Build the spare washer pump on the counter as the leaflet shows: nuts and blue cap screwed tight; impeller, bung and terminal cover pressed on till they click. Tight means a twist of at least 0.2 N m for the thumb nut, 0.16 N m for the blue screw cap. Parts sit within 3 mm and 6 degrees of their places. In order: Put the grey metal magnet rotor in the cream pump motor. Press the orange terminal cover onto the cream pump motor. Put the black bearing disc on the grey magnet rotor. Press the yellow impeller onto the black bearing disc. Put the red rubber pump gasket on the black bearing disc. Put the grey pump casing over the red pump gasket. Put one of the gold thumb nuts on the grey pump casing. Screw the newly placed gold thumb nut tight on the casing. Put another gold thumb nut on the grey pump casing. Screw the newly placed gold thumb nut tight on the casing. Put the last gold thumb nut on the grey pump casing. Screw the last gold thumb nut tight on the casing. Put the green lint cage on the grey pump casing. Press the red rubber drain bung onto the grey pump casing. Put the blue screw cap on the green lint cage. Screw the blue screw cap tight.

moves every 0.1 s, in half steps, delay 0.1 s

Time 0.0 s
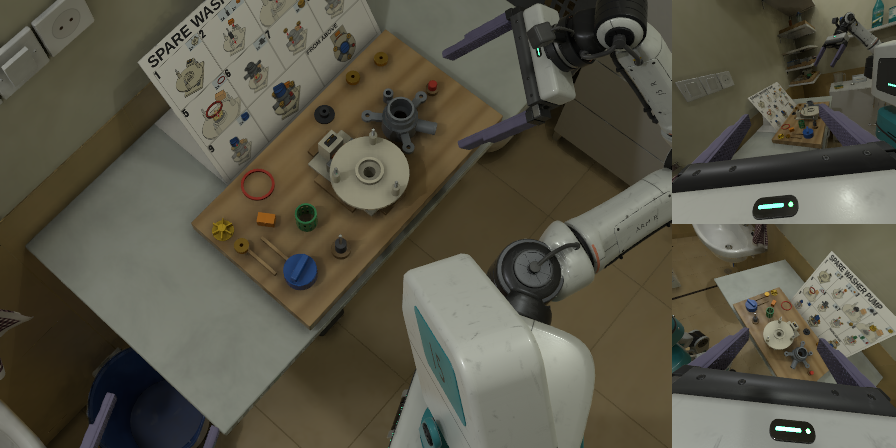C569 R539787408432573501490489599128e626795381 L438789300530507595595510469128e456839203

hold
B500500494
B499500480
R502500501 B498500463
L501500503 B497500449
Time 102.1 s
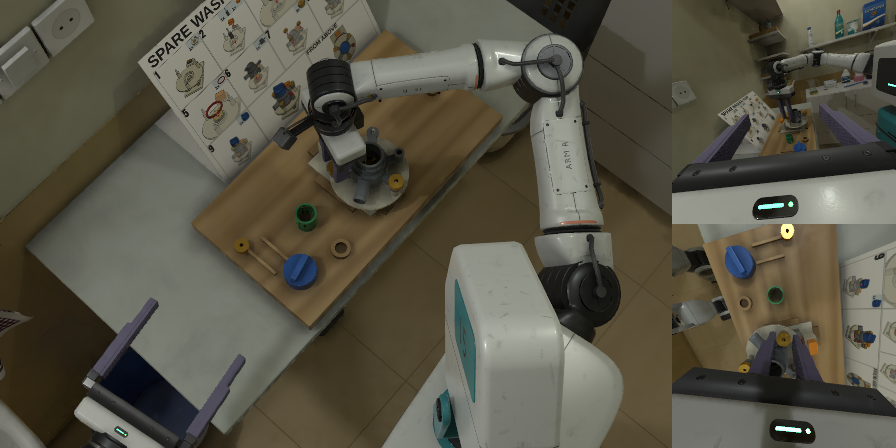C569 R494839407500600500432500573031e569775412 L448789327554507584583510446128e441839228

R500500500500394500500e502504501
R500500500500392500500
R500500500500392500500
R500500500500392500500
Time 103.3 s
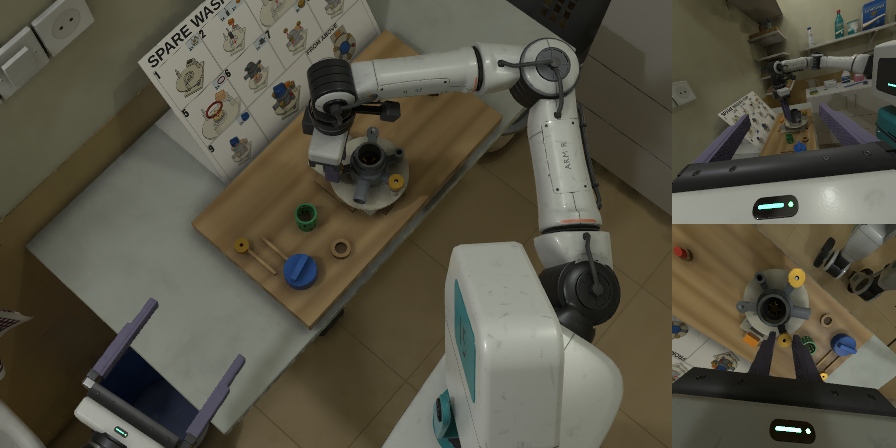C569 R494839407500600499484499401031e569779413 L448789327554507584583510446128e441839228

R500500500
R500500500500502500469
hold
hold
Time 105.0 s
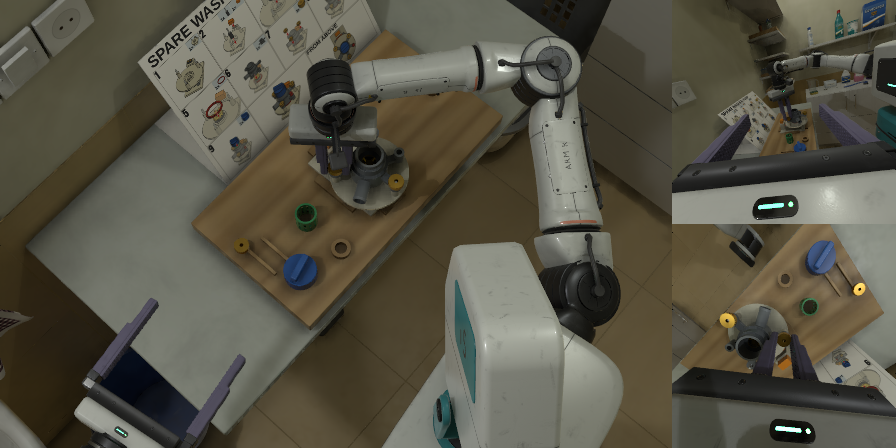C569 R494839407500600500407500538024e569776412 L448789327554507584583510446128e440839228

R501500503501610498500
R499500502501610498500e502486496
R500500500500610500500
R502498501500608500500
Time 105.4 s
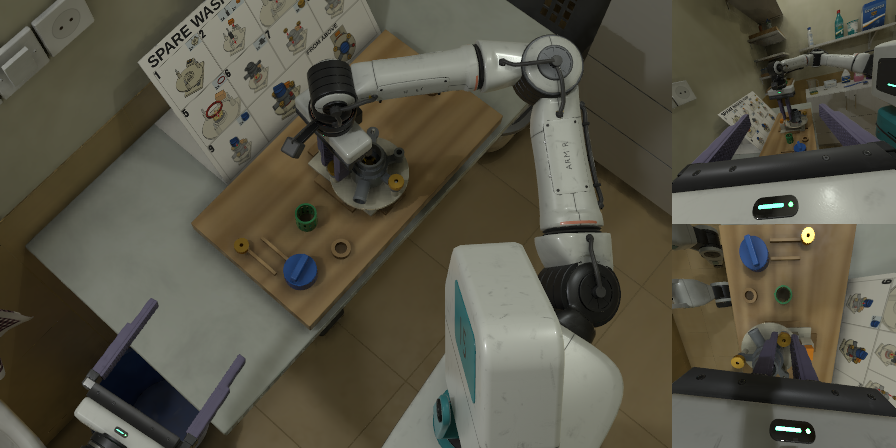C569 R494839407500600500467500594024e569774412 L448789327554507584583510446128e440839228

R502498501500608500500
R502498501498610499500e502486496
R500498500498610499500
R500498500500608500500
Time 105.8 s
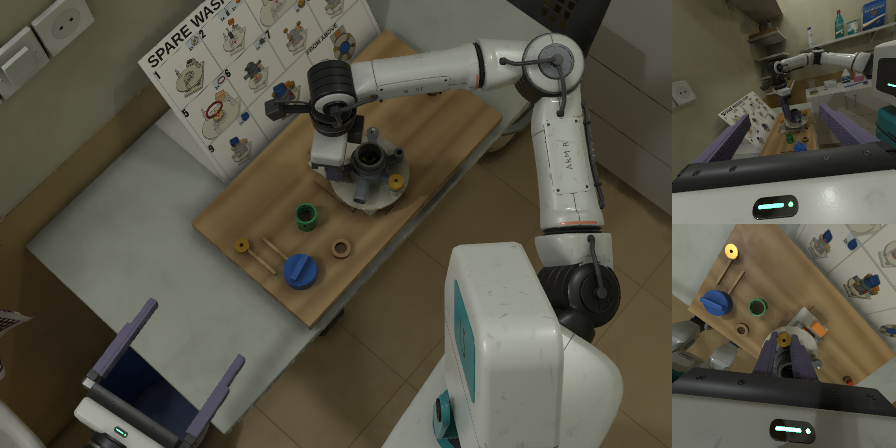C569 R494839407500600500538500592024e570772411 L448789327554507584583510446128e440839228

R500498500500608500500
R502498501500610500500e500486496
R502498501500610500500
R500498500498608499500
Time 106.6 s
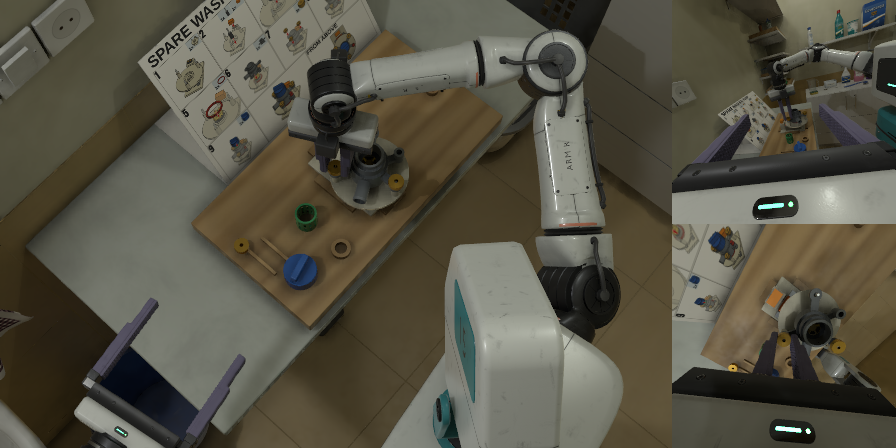C569 R494839407500600500588500452024e569767409 L448789327554507584583510446128e440839228

R500498500500608500500
R500498500500608500500e498484495
R500498500500584500500
R500498500500540500500
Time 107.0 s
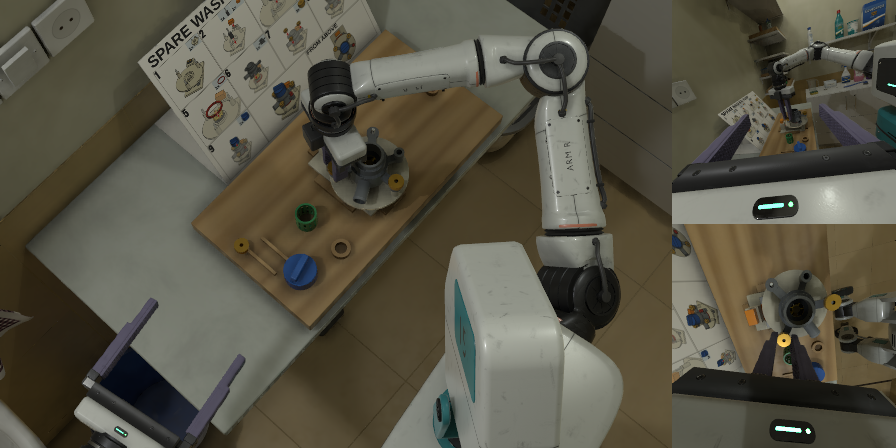C569 R494839407500600500528500404024e569765409 L448789327554507584583510446128e441839228

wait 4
R499496502
hold
hold
R499496502500500500510
R499496502500500500507
hold
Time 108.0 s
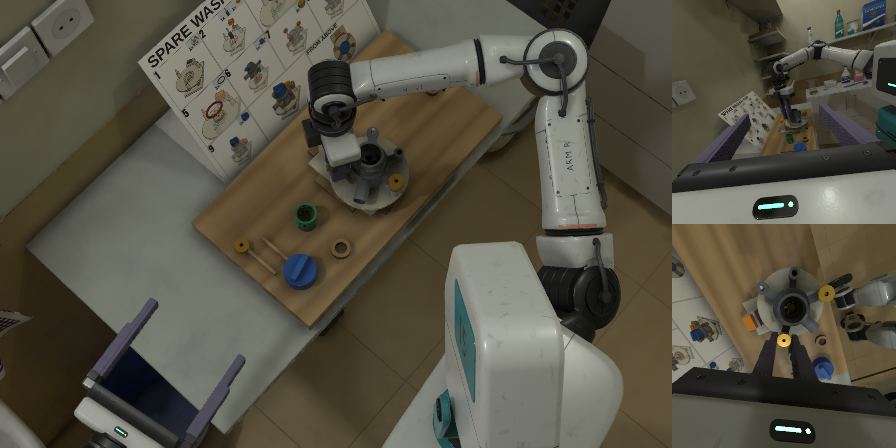C569 R494839407500600500527500404026e569764409 L448789327554507584583510446128e441839228

hold
R501500498500476500500
R501500498500432500500
R500502500500400500500
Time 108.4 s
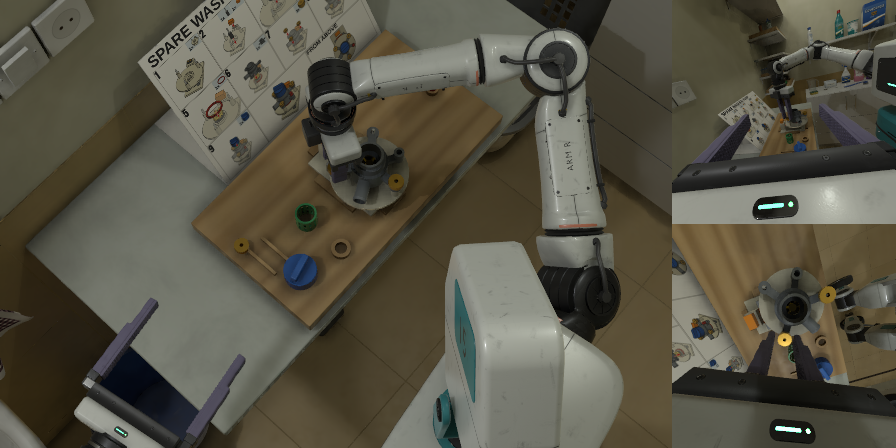C569 R494839407500600500550500413031e569765409 L448789327554507584583510446128e441839228

R500502500500392500500e498510504
R502500501500392500500
R500498500500392500500
R500500500500392500500
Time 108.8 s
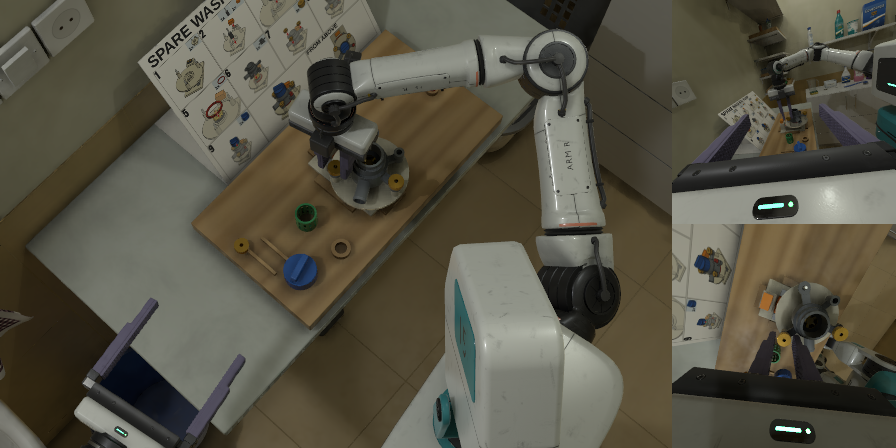C569 R494839407500600500595500468031e569768410 L448789327554507584583510446128e441839228

R500502500500390500500
R500500500502390501500e499506502
R500500500502392501500
R500500500500392500500
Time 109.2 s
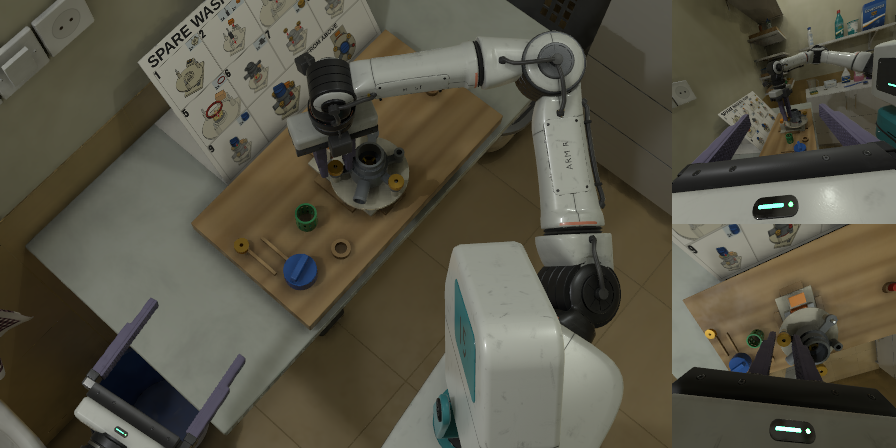C569 R494839407500600500581500558031e569770411 L448789327554507584583510446128e441839228

R500500500500392500500
R500500500500390500500e499506502
R500500500500390500500
R500500500500392500500
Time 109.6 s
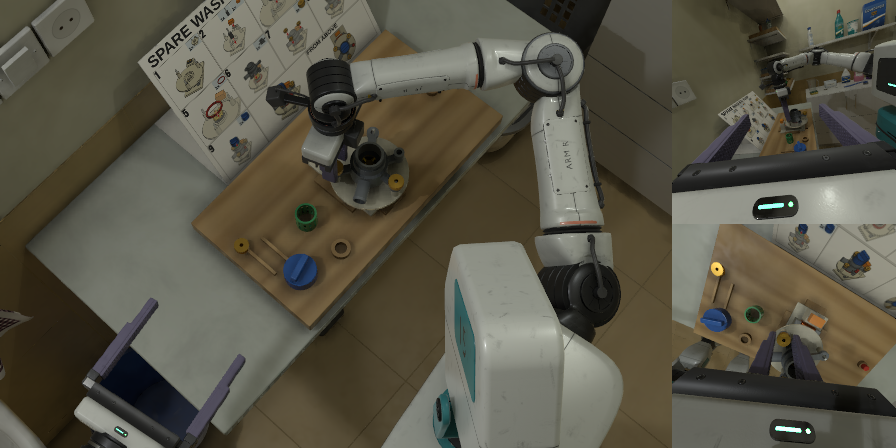C569 R494839407500600500521500598031e569773411 L448789327554507584583510446128e441839228

R500502500500392500500
R500500500500392500500e497504501
R500500500500392500500
R500498500500390500500
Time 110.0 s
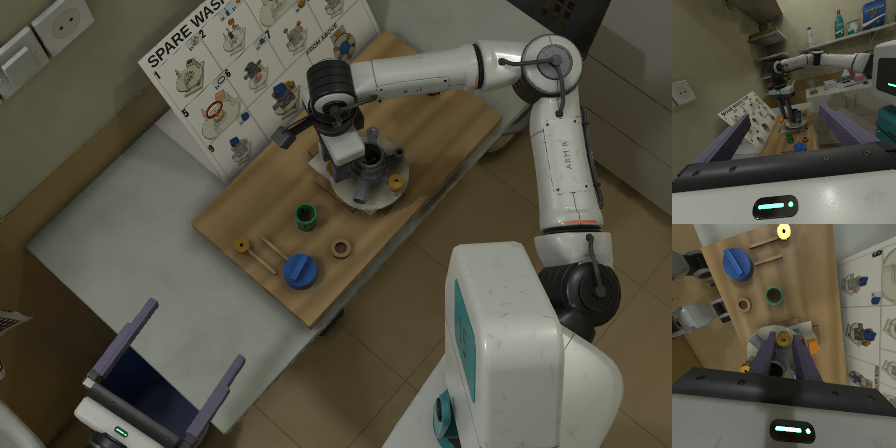C569 R494839407500600500434500575031e569775412 L448789327554507584583510446128e441839228

R500500500500390500500
R500500500500392500500e497506501
R500500500500392500500
R500500500500392500500
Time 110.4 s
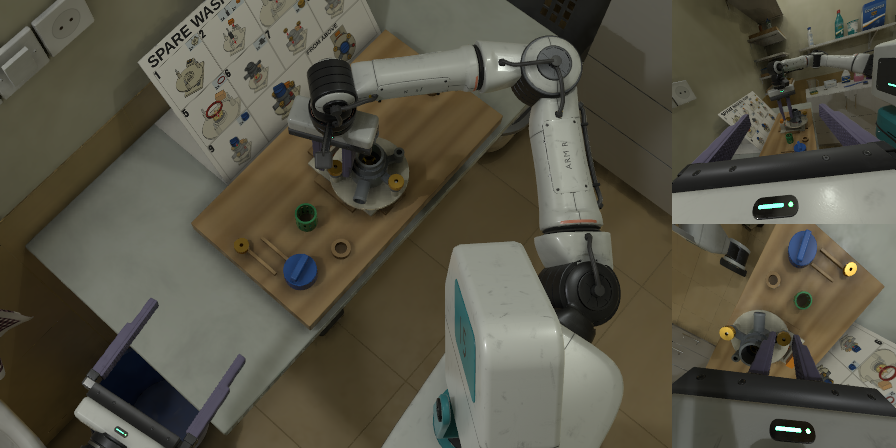C569 R494839407500600500401500512031e569777412 L448789327554507584583510446128e441839228

R500500500500392500500e497504501
R500500500500390500500
R500500500500390500500
R500502500501392498500
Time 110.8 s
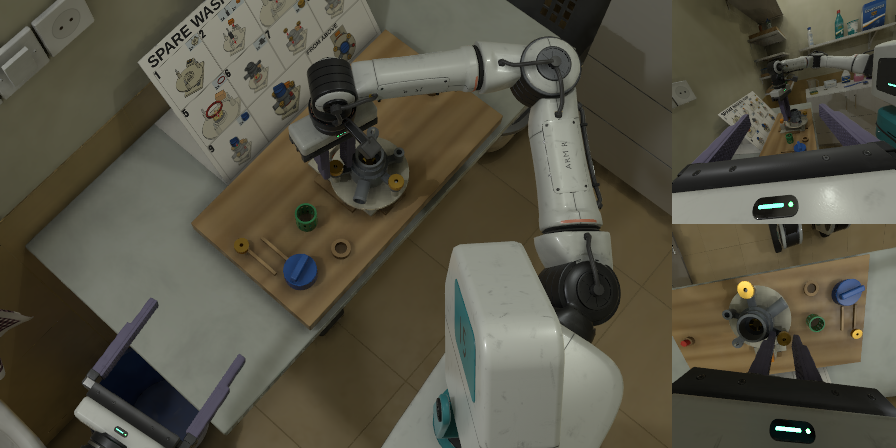C569 R494839407500600500432499426031e569778413 L448789327554507584583510446128e441839228

R500500500500392500500e500502500
R500500500500416500500
R500500500502460501500
R500500500
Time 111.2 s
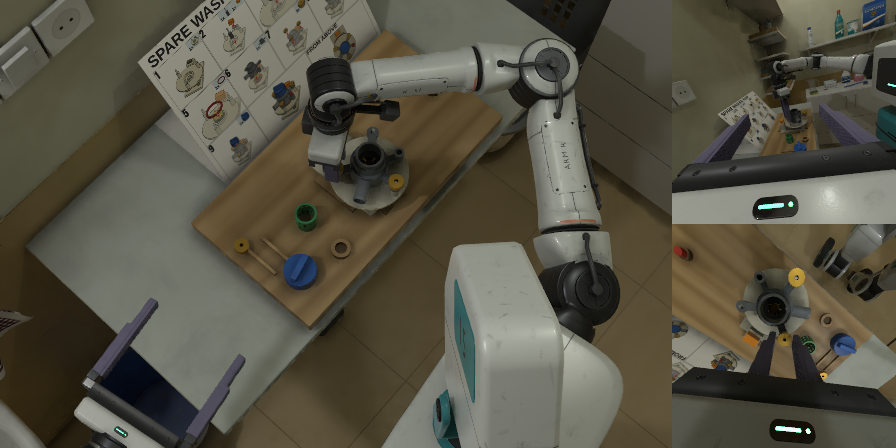C569 R494839407500600500484500401031e569779413 L448789327554507584583510446128e440839228

R500500500500500500500
R500500500500502500469
hold
R500500500500500500500
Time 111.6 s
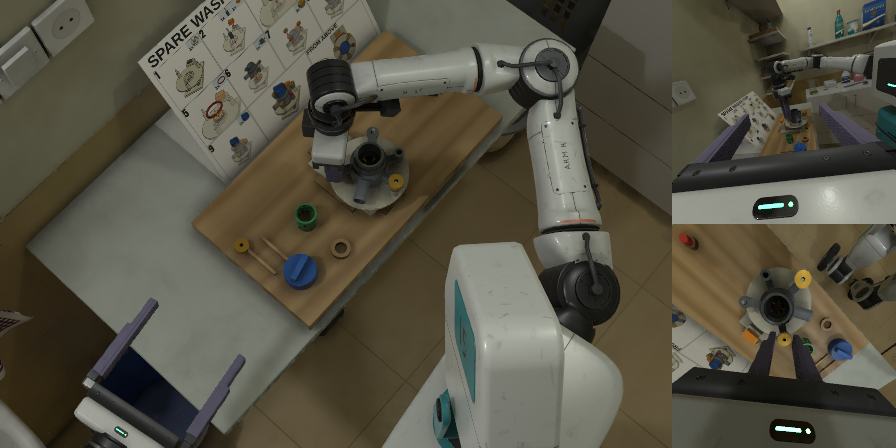C569 R494839407500600500485500401025e569779413 L448789327554507584583510446128e440839228

hold
hold
hold
R500500500500524500500
R500500500500568500500
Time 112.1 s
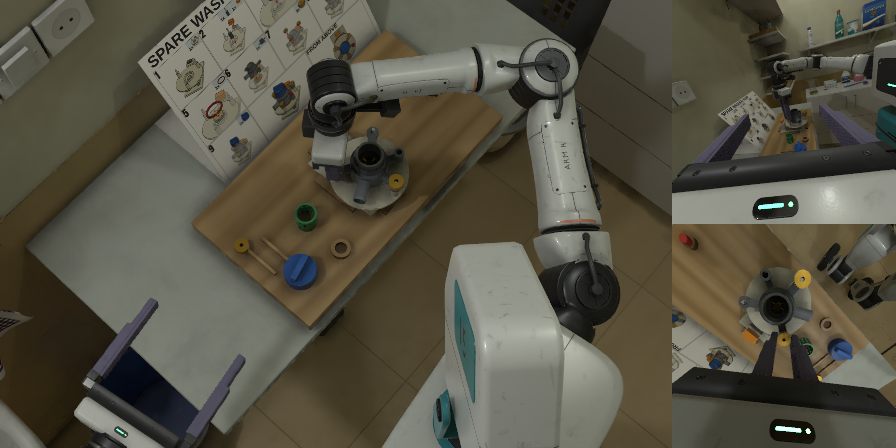C569 R494839407500600500483500402024e569779413 L448789327554507584583510446128e440839228

R500500500500596500500
R500500500500604500500e501490498
R500500500498606499500
R500500500498606499500
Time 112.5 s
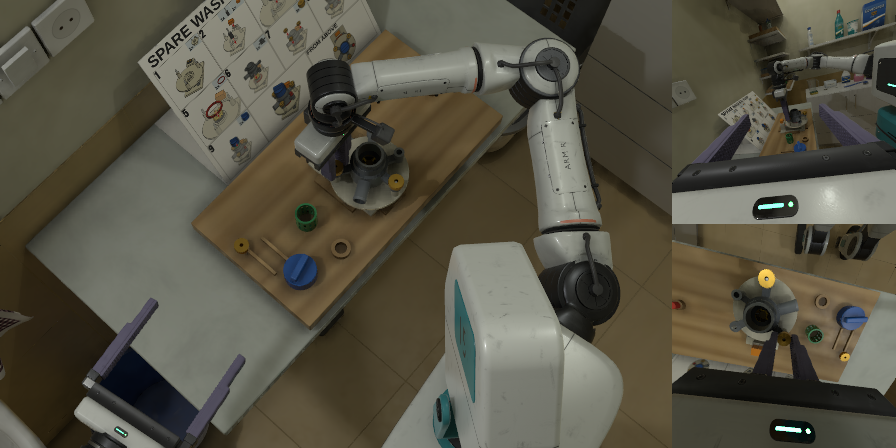C569 R494839407500600500416500446024e569778413 L448789327554507584583510446128e441839228

R500500500500606500500
R500500500500606500500e503488497
R500498500500606500500
R500498500500606500500
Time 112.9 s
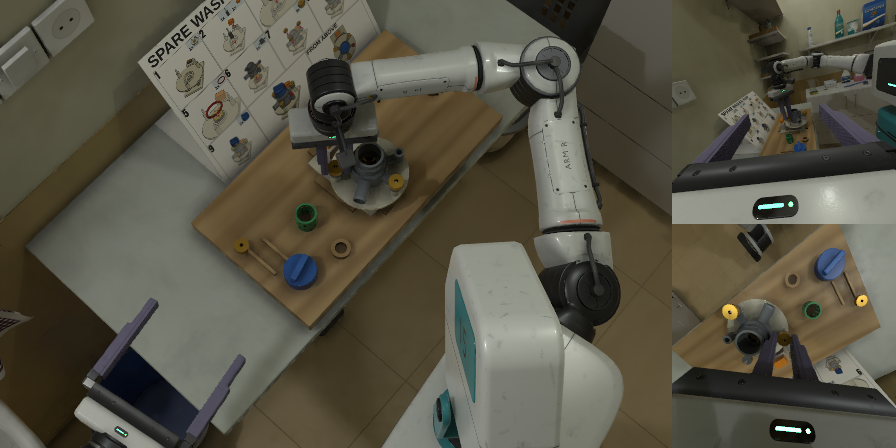C569 R494839407500600500401500513024e569776412 L448789327554507584583510446128e440839228

R500498500500606500500
R500498500500608500500e499488497
R500498500500608500500
R500498500500606500500
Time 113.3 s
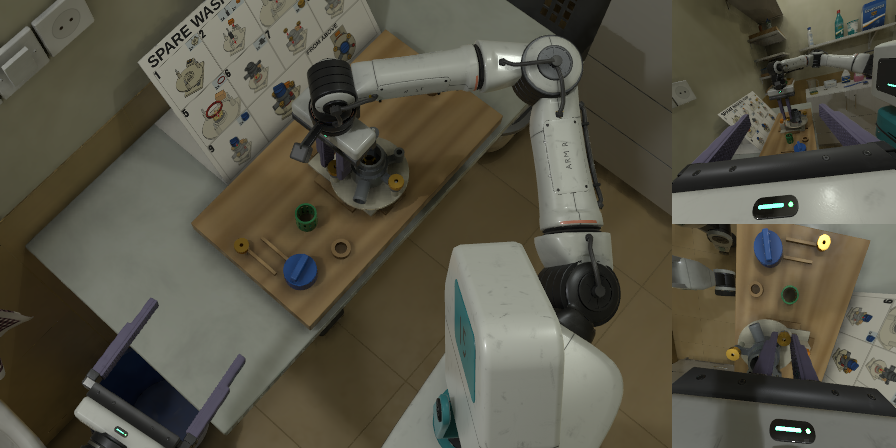C569 R494839407500600500441500581024e569774412 L448789327554507584583510446128e441839228

R499498502500606500500
R499498502500608500500e502488496
R499498502500608500500
R499498502500608500500
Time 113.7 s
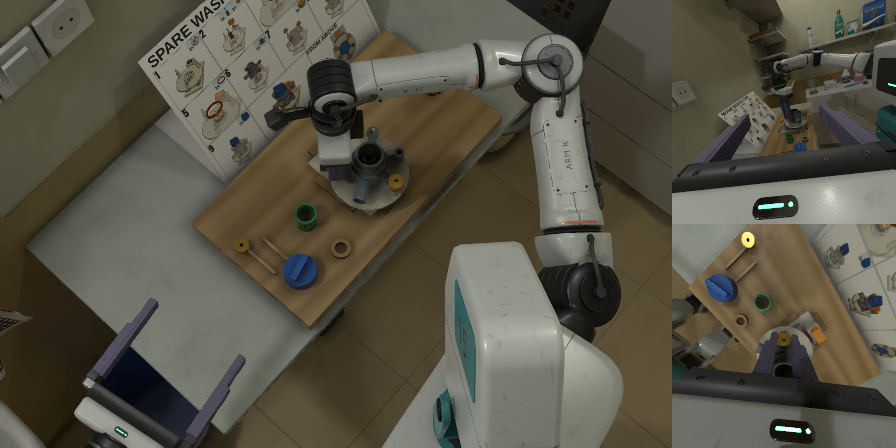C569 R494839407500600500518500598024e569773411 L448789327554507584583510446128e441839228

R499498502500608500500
R499498502500608500500e500484496
R499498502500608500500
R499498502501608498500
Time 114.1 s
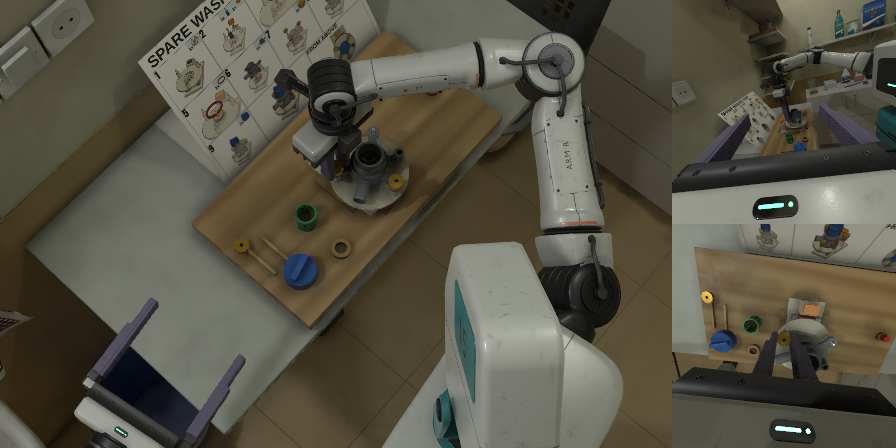C569 R494839407500600499589501546024e570770411 L448789327554507584583510446128e441839228

R500498500501608498500
R500498500501608498500
R500498500500610500500e499482493
R500498500500610500500
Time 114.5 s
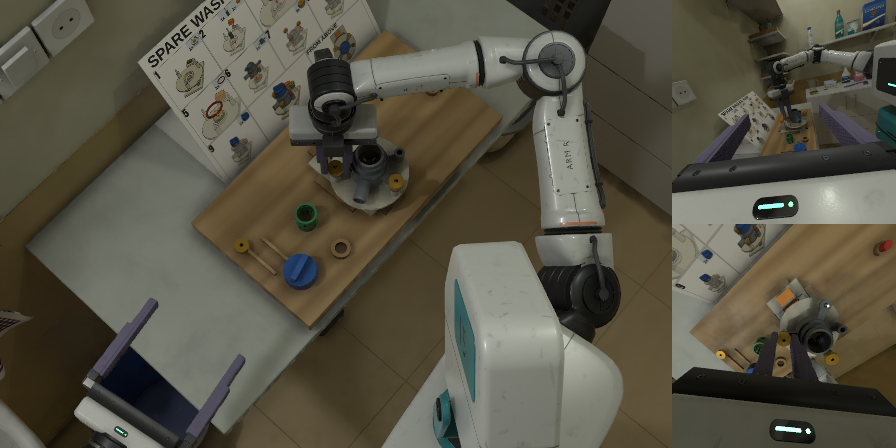C569 R494839407500600500595500468024e570768410 L448789327554507584583510446128e441839228

R500498500501610498500
R500498500501610498500
R500498500500584500500
R499498502499540502500
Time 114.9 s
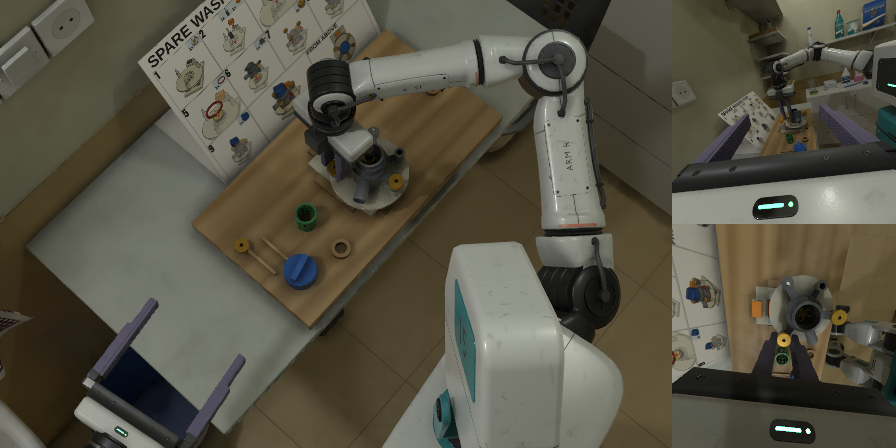C569 R494839407500600500549500413025e569766409 L448789327554507584583510446128e440839228

R499500502500514500500
hold
hold
R499500502500502500510
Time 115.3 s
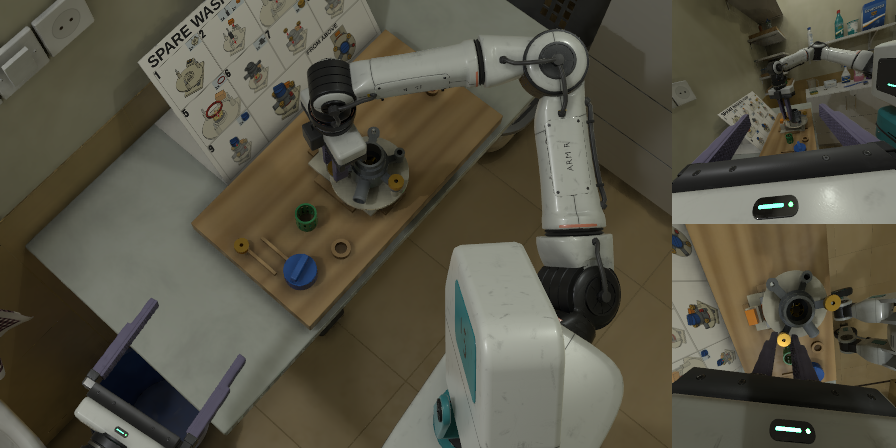C569 R494839407500600500544500410024e569766409 L448789327554507584583510446128e440839228

R499500502500502500507
hold
hold
hold
R501500498
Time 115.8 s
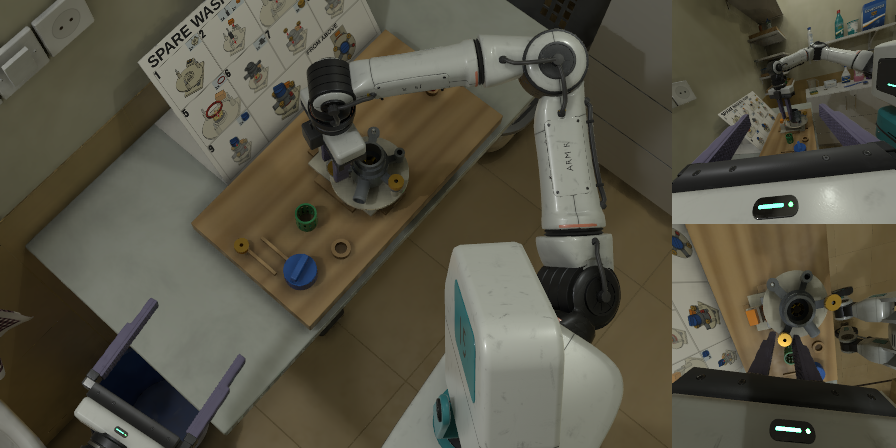C569 R494839407500600500543500410031e569766409 L448789327554507584583510446128e440839228

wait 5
R500502500
hold
hold
hold
R494482495500488500500
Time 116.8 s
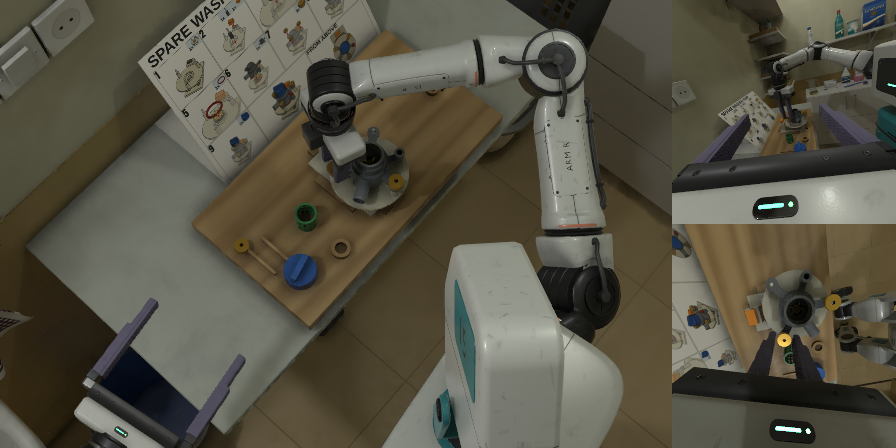C569 R494839407500600500543500410031e569766409 L448789327554507584583510446128e440839228

R485466489500472500500
R465476480500452500500
R452498471500432500513e454494490
R447514467500420500500
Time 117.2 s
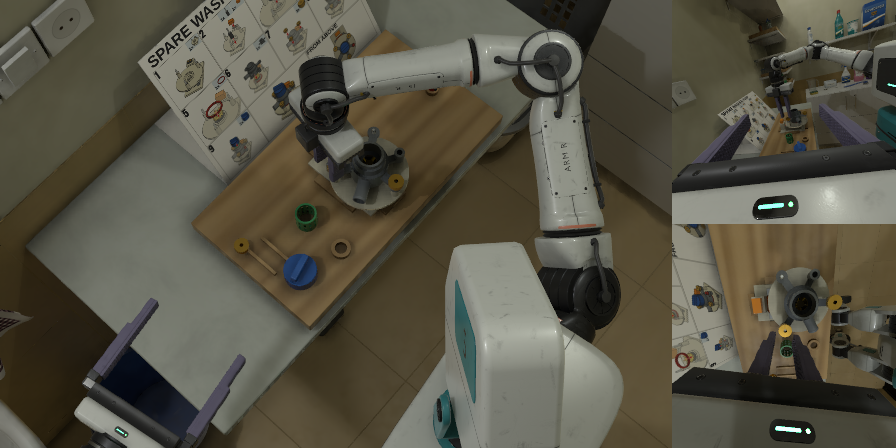C569 R487835403500600500572500431031e562764407 L448789327554507584583510446128e440839228

R451518469499414502500
R453520472499410502500
R454520475501410503500
R457522474501412503500
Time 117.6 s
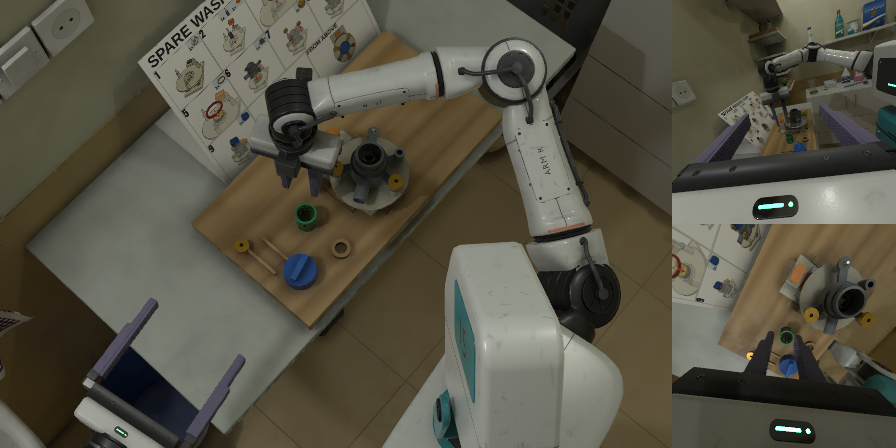C569 R478839397500600500599500483044e551767406 L448789327554508584583510446128e441839228

R459522475500412500500
R459522475500410500500e458512485
R457522474499410502500
R455524473499410502500
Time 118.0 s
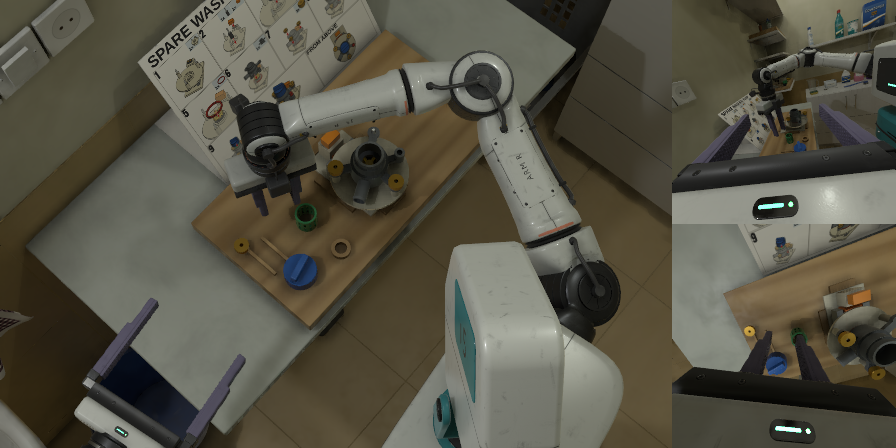C569 R467844391500600500582500557044e541771403 L448789327554508584583510446128e441839228

R453526472501412503500
R453526472501420503500
R455524473500430500500
R461520475500444500500
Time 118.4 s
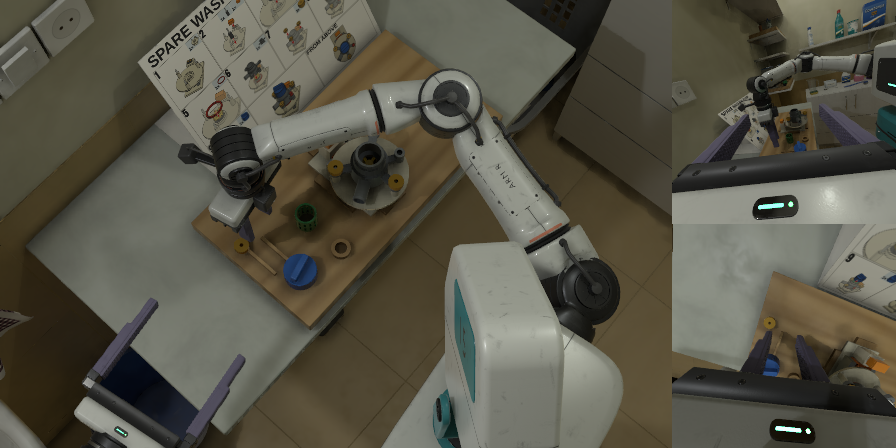C569 R457850385501600500534500594044e530777398 L448789327554508584583510446128e441839228

R468516479501460503500
R483510490501480503500
R495504498
hold
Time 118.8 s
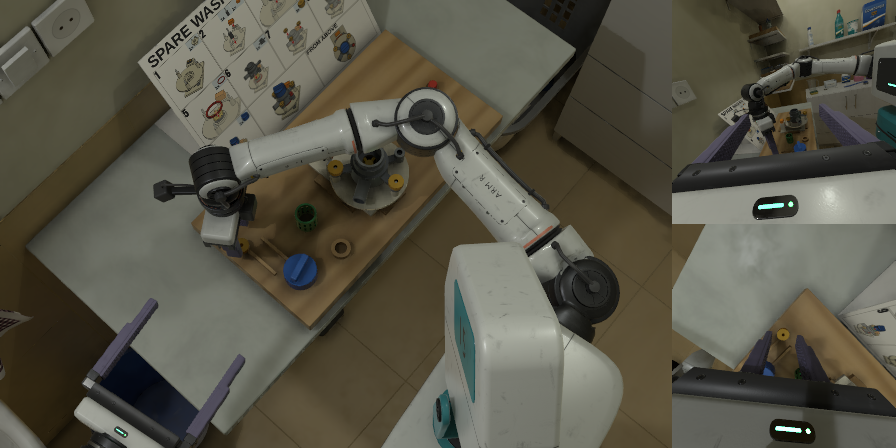C569 R453852382500600500516500599044e526779395 L448789327554508584583510446128e441839228

hold
R502514501
R503528499
R503534497
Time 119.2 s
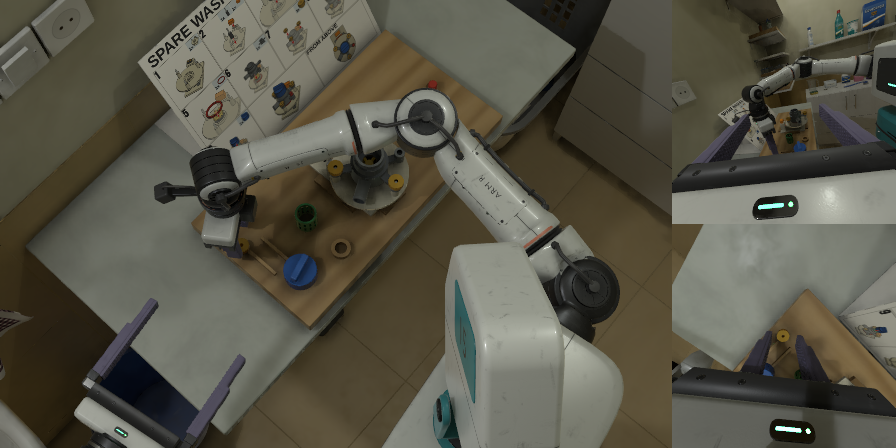C569 R453855382500600500516500599044e526780396 L448789327554507584583510446128e441839228

R503528499
R503522499
R503516499500502500500
R500510500
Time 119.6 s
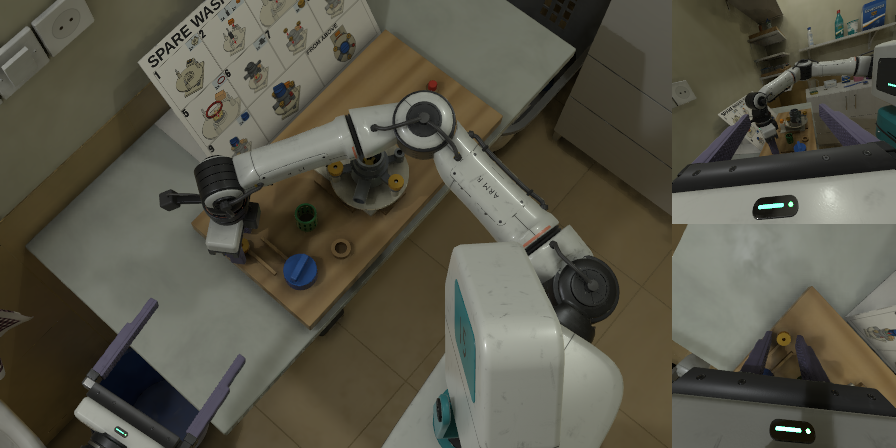C569 R453860381500600500517500599044e526783396 L448789327554507584583510446128e441839228

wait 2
R500498500500500500460
R500498500500500500460
R500500500500500500460
hold
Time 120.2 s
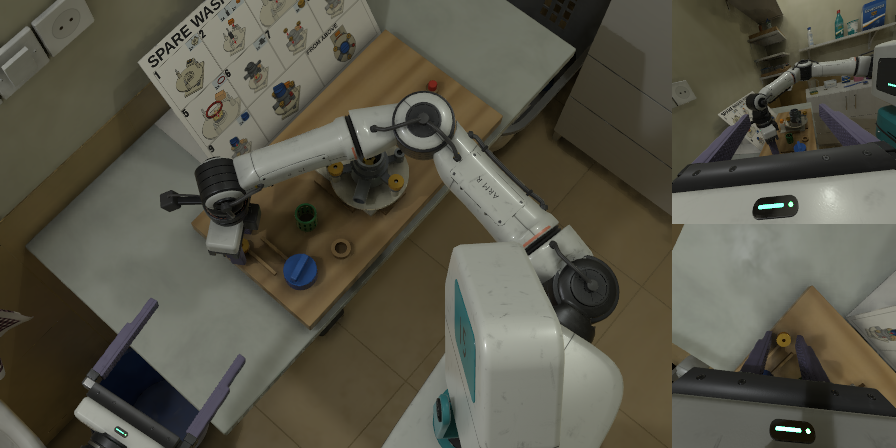C569 R453861382500600500517500599036e526783396 L448789327554507584583510446128e441839228

R500500500500500500464
hold
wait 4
R504478502500492500500
R510456507500480500500
